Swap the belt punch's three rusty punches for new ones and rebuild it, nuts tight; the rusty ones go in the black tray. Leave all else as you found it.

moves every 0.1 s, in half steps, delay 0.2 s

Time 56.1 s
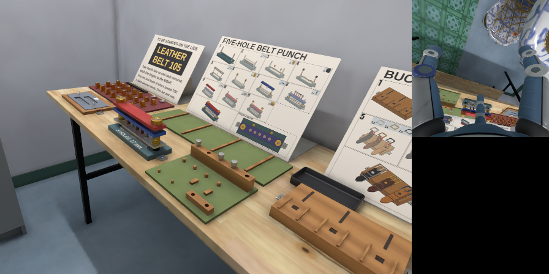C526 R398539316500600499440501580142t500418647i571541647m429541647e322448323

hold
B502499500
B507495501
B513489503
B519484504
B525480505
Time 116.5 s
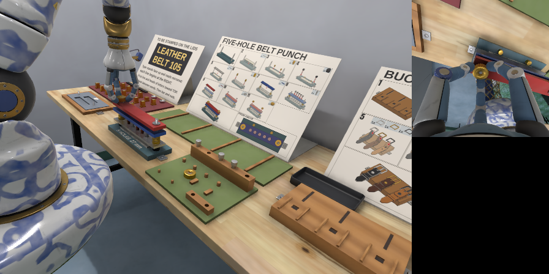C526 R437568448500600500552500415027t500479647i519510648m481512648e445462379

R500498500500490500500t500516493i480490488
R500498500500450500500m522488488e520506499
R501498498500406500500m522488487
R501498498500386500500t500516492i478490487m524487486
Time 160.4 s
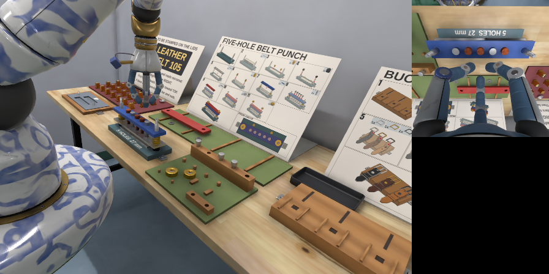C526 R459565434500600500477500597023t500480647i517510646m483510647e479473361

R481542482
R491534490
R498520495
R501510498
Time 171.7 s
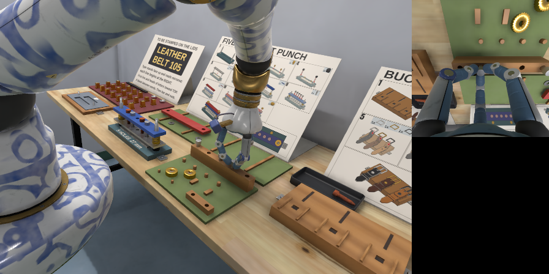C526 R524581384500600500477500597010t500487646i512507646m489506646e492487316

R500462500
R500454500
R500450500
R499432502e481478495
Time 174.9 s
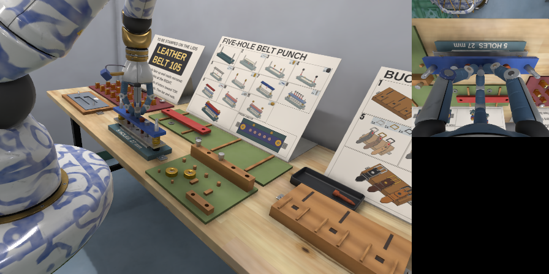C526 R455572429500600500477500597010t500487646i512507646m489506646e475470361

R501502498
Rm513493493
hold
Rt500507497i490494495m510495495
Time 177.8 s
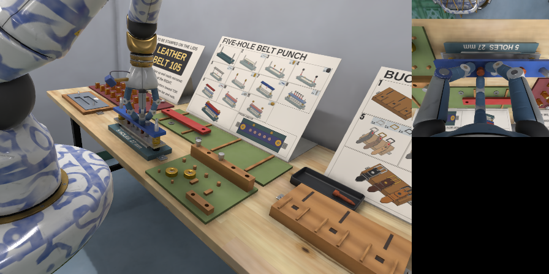C526 R459574424500600500477500597023t500480646i517509646m483510646e477469357

Rt500505500i496498500m504498500
Rt500505500i496498500m504497500
Rt500505500i496498500m501500500
Rt500502499i497498498m503498498
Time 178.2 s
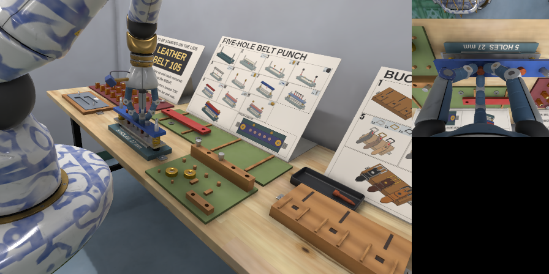C526 R459574424500600500477500597014t500486647i513507647m486508647e477469357

Rt500504497i493496496m508495496
Rt500507495i489493493m512493493
Rt500508496
Rt500508496i489494494
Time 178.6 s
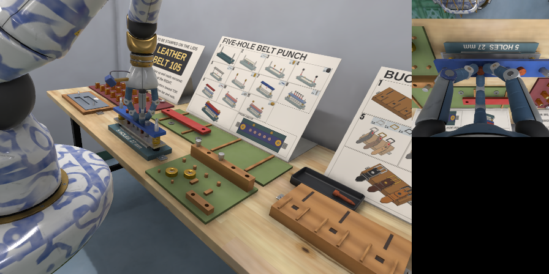C526 R459574424500600500477500597012t500487647i512507647m487507647e477469356

hold
hold
R500478500
R500456500
R498446499
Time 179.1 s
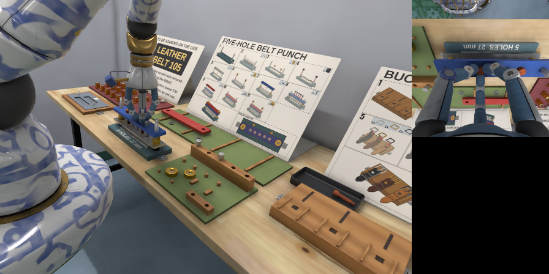C526 R459574424500600500477500597011t500487646i512506646m488507646e477469357

R503442499498498499500e489486477
R521434495495496496500e492488476
R545434488492494493500
R578458479487490489500
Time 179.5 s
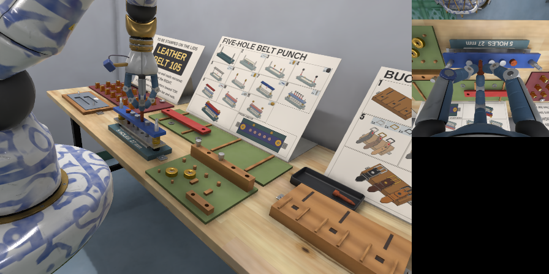C526 R459562424501600500477500597011t500487646i512506646m488507646e473466352

R606488470481486487500
R620504467480486484500
R623506466480486484500e528522499
R623506466480486484500e530524500
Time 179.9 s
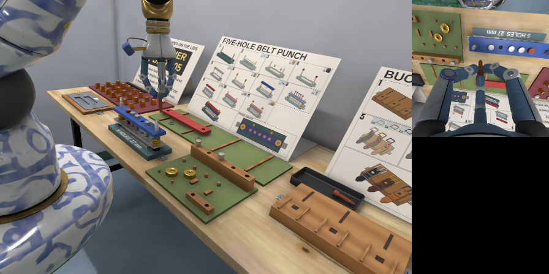C526 R476553419508599491470511595011t500487646i512506646m488507646e474465348

R625506466480486484500e526524505
R622506467480486484500e525524507
R623506466480486484500e526526509
R623508466480486484500e526528511
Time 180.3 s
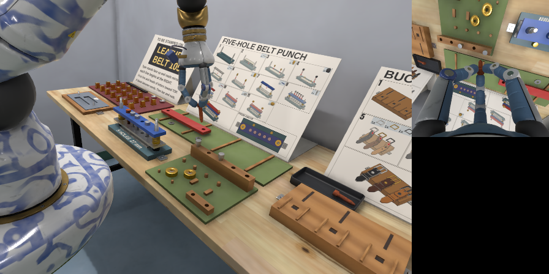C526 R503554411519596478462527588011t500487646i512506646m488507646e480470348

R623508466478486484500e526532516
R623508466478488486500e527534518
R623512466478488486500e529540519
R620526467478486486500
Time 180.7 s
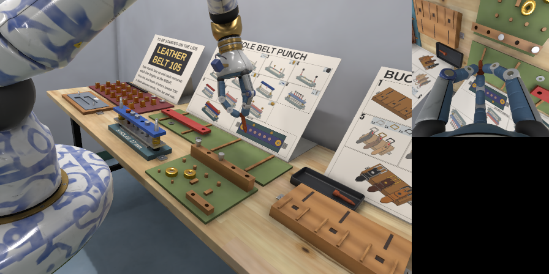C526 R533555402532588465457546577011t500487646i512506646m488507646e488479351

R615542469478486486500
R606560472478488486500
R592572474479488488500
R571566481484490490500
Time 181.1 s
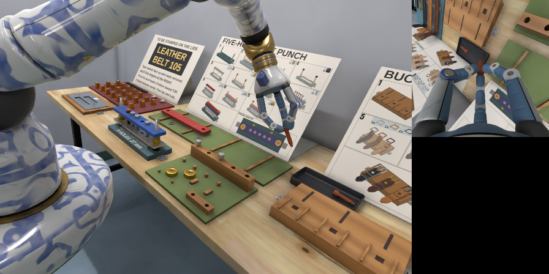C526 R557560395541580456455560566011t500487646i512506646m488507646e493487355

R547548487490494492500e519548513
R524526494
R507510498
hold
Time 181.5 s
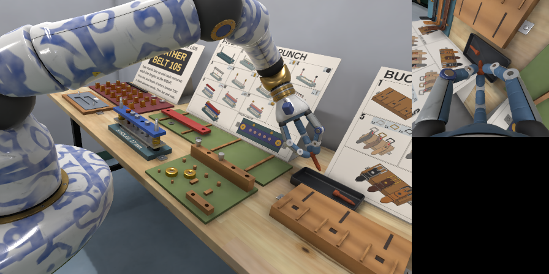C526 R573573390547572449455570556011t500487646i512506646m488507646e498500360

hold
R509516493
R516532485
R519540483i489495494m510495495
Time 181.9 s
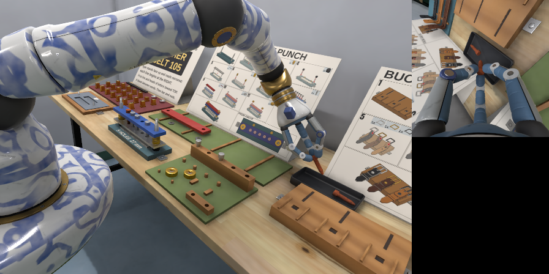C526 R573575389548571449455570555011t500487646i512506646m488507646e499501360

R516540485
R510534489
R504524495
R501512498
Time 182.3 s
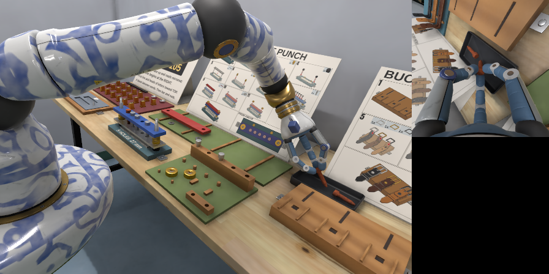C526 R577583386548571449455570555011t500487646i512506646m488507646e501506360

hold
hold
hold
Rt500503498i494497497m505497497
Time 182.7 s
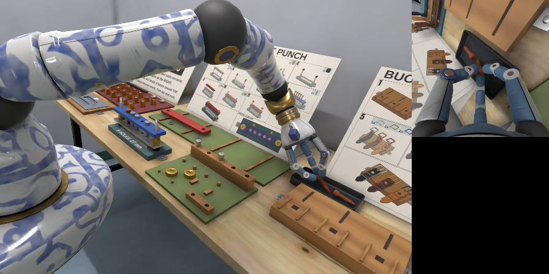C526 R578586385549571449455571555010t500488646i512507646m488507646e501508360

Rt500499500i499500500m501500500
Ri501500500m499500500
Rt500498500i501501500m499501500
Rt500498500i502501499m498501499
Rt500497500i502501499m498501499
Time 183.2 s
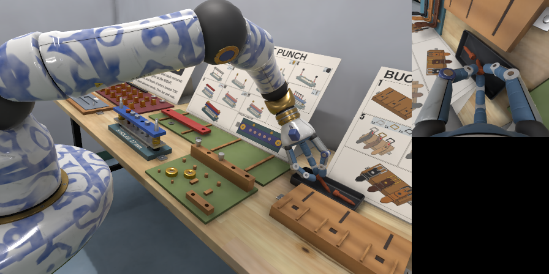C526 R578586385549571449455571555013t500487646i513508647m486508647e501508360

Rt500497500i503502500m497502500
Rt500497500
hold
Rt500498501
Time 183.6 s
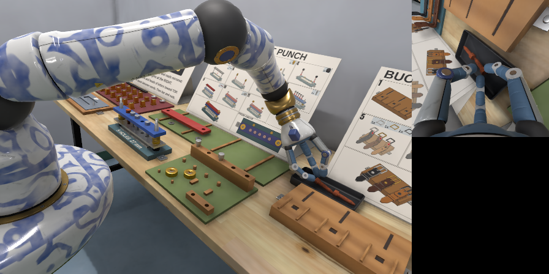C526 R578586385549571449455570555018t500484646i515509646m484509646e501508360

Ri501500500
hold
hold
R491472507506502502500
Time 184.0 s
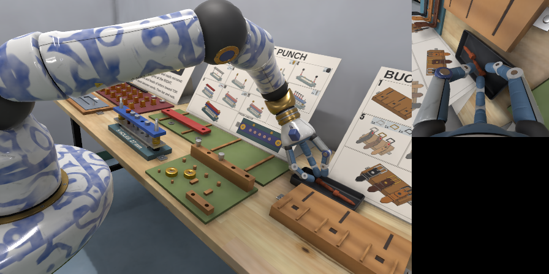C526 R578586385549571449455570555022t500481646i516510646m483510647e501508360

R477444517515506505500e494464481
R448432520528514512500
R419432520536520517500
R393450513539522521500
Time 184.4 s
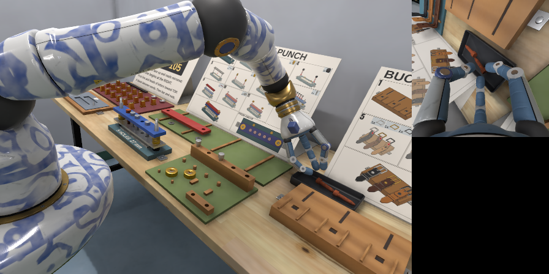C526 R575580387546574452455567560023t500481647i517510646m483510647e500504358

R376470507542524526500e478438420
R373480503539526527500e477450417
R372482503539528529500e473458420
R372486503538528531500
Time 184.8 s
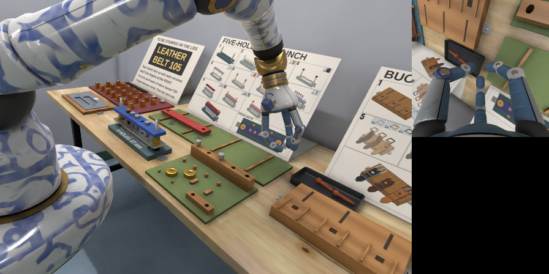C526 R553570391529591471459540582023t500481647i517510646m483510647e495488343

R382490502533526531500
R416512502523518525500
R453532502514510516500
R478526501507506509500
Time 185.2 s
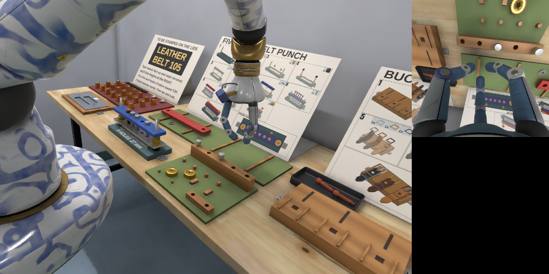C526 R525567393508600494472508596023t500481647i517510646m483510647e488479327

hold
hold
hold
R492528493e510514495
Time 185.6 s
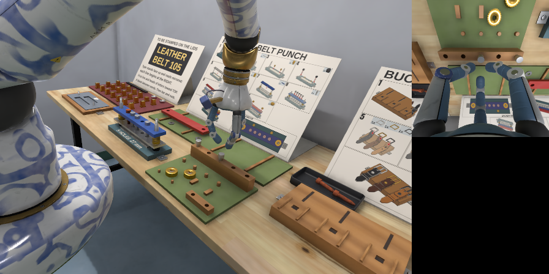C526 R518572393501600500477500597023t500481647i517510646m483510647e489480324

R485552488
R491544490
R497522497
R500510500
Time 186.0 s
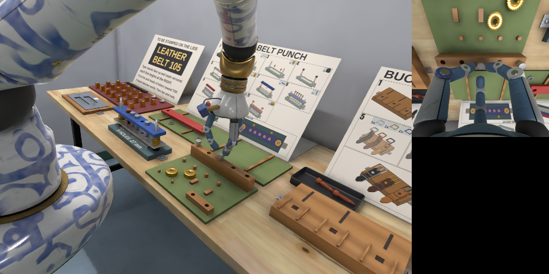C526 R517578392500600500477500597023t500481647i517510646m483510647e490482323

hold
hold
Rt500503500i498499500m502498500
Rt500505500i496498500m504497500
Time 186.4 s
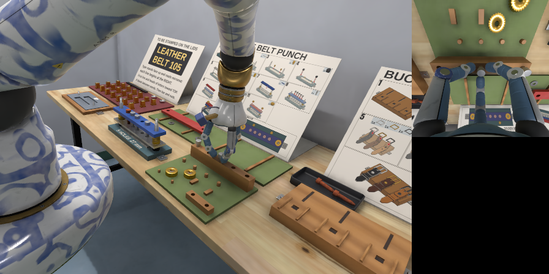C526 R516581392500600500477500597023t500481647i517510646m483510647e491483323

Rt500505500
Rt500505500i496498500m505498500
Rt500505500i496498500m505498500
Rt500503500i499500500m501500500
Rt500503498i495497497m505497497
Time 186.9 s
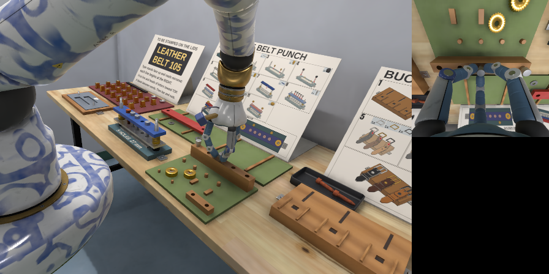C526 R516581392500600500477500597014t500486647i514508647m486508647e491483323

Rt500507495i489493493m510493493
Rt500510494i486491491m515491491
Ri487492492m513492492
Ri487493493m513493493
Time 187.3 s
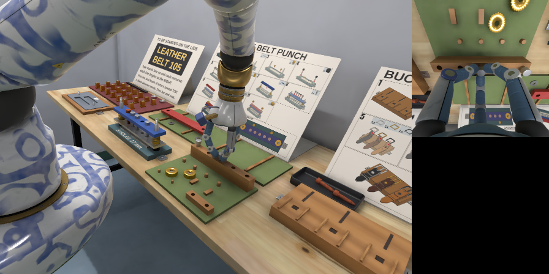C526 R516581392500600500477500597011t500487646i513507646m488507647e491483323

hold
hold
R500480500
R500462500
R498456499
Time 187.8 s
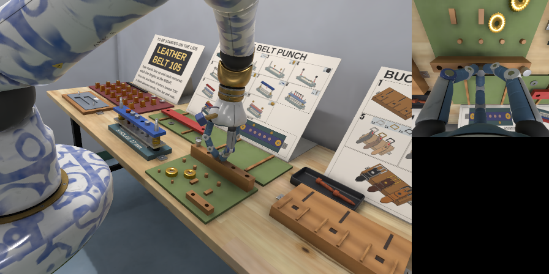C526 R516580392500600500477500597010t500488646i512507646m488506646e491483323

R500450500
R499434502e482480491
R492418504e475476493
R469414516e467466503
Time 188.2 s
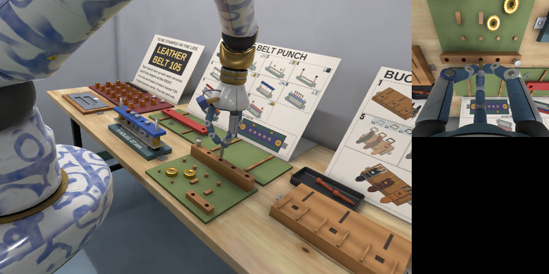C526 R516569392501600500477500597010t500488646i512507646m488506646e487478322

R442420532
R417450549
R399482557
R394496559499500502500e482478544
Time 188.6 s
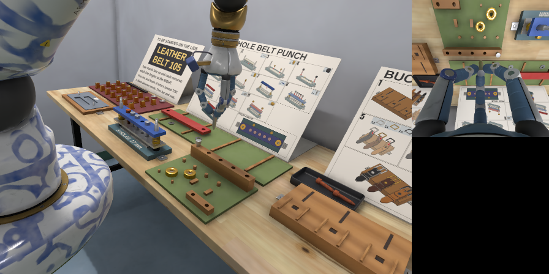C526 R507552397501600500477500597010t500488646i512507646m488506646e480471322

R392500559e487484548
R392500559e483484553
R392502559e482486557
R399514557e486494563
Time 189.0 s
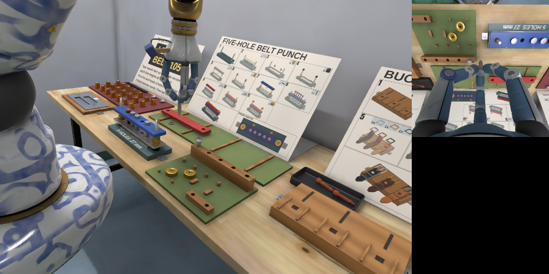C526 R484551410501600500477500597010t500488646i512507646m488506646e475465332

R409530552e491500565
R434540536e500506553
R461540520
R482526508
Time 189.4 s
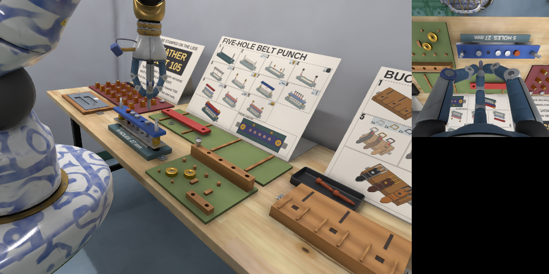C526 R463555422501600500477501597010t500488646i512507646m488506646e471463346

hold
R500500500
hold
R500502500
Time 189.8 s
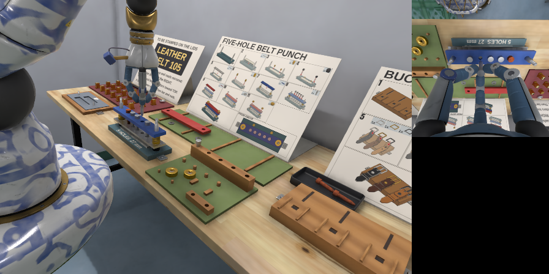C526 R459560424500600500477500597010t500488646i512507646m488506646e472464351

R501514498
R501528498
R500534500
R500536500
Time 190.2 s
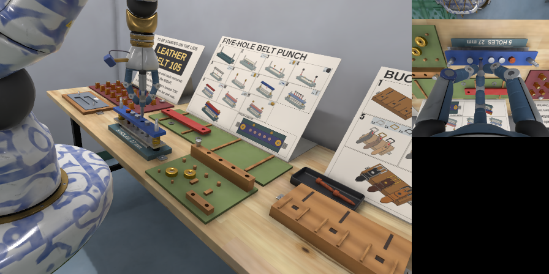C526 R459562424500600500477500597010t500488646i512507646m488506646e472465352

R500536500
R500534500
R500526500
R500516500
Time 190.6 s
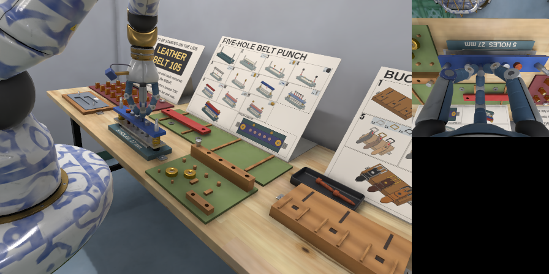C526 R459571424500600500477500597010t500488646i512507646m488506646e474467355

R500506500500500500500
hold
hold
Rt500507497i490495495m510495495
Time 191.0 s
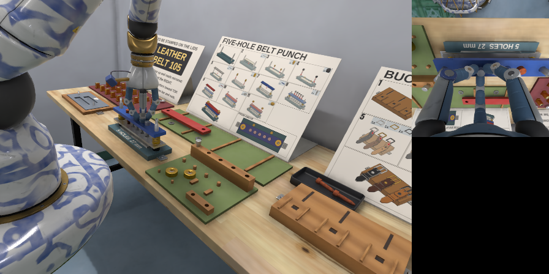C526 R459574424500600500477500597010t500488646i512507646m488506646e475468357

Rt500502499i497498499m503498499
Rt500499500i501500500m499500500
Rt500499500i501501500m499501500
Rt500498500i501501500m499501500
Rt500498500i502501500m498501500
Rt500497499i502501499m498501499
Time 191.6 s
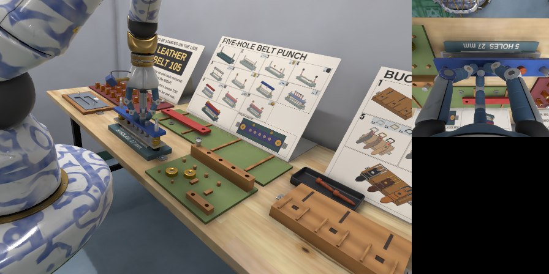C526 R460574424500600500477500597014t500486646i514507646m487507647e475468357

Ri502502499
Rt500497500i501501500
hold
hold
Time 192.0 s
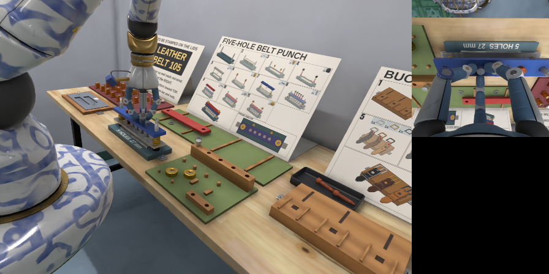C526 R459574424500600500477500597018t500484645i515508646m485508646e475468357

hold
hold
Rt500499501
Ri501501500
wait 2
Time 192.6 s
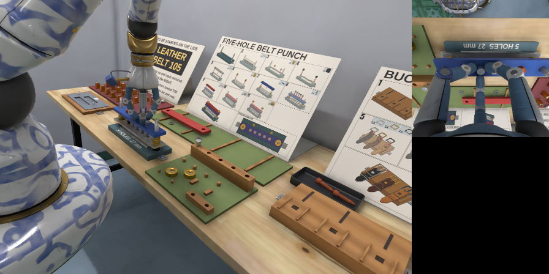C526 R459574424500600500477500597019t500482646i516509646m484509646e475468357

R494478506t500499500i501501500m499501500
R481458517e489494500
R452468544e490504535
R431492569t500499500m499501501e485516571
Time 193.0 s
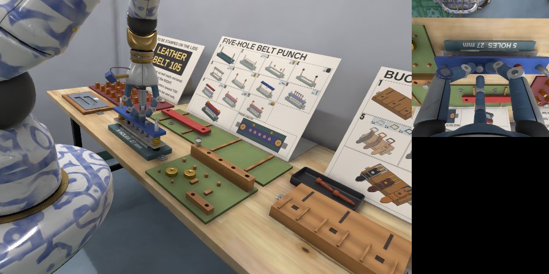C526 R458570425500600500477500597021t500482646i517509646m484509646e474468357

R440516559i500500501
R464528536
R484526515
R494520504t500502500i498499500m502499500
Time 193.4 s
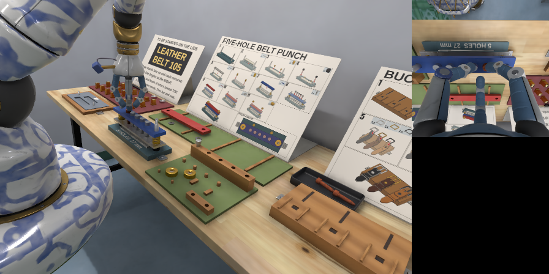C526 R446570437500600500477500597023t500481646i517510646m483510647e471470368

R500510500t500504500i495497500m504497500
Rt500504500m504497500
Rt500504500i495497500m505497500
Rt500504500i495497500m503499500
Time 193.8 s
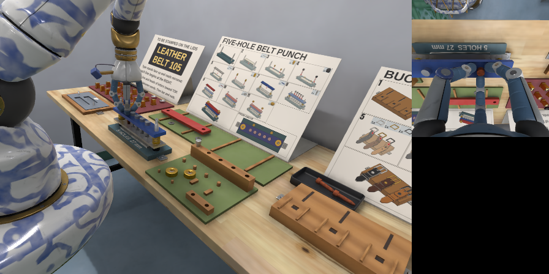C526 R445574439500600500477500597018t500483646i515508647m485509647e471472372

Rt500504500i497499499m500500499
Rt500505500i499500499m500500499
Rt500502499i495497497m506497497
Rt500504497i491494495m511494495
Rt500505496i488493494m513492494
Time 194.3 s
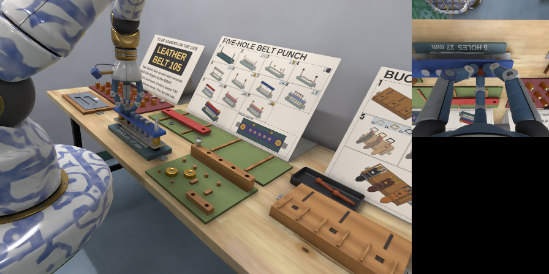C526 R445574439500600500477500597013t500487647i512507647m485509647e471472372

Rt500506496
Rm512494495
Rt500507497
Rm512494494
